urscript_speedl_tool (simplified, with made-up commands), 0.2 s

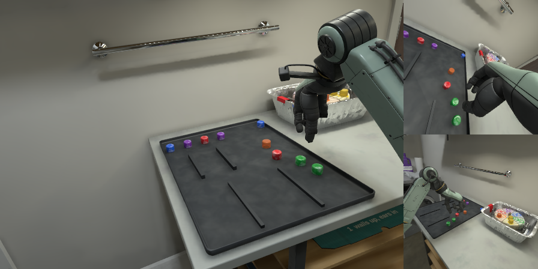R 234 285 592, 0 100 1, 13 -1 99, 33, tips 19 30 149, 30 82 150, 8 82 150, -14 48 79. Camera 386, -4 41 91, 99 10 0

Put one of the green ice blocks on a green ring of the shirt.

speedl(in_tool([0.017, -0.039, 0.069, 0.00, -0.01, -0.03]), a=5)
rq_move(182)
set_thumb([0.000, 0.000, 0.000])
set_index([0.000, 0.000, 0.000])
set_middle([0.000, 0.000, 0.000])
set_ring([0.000, 0.000, 0.000])
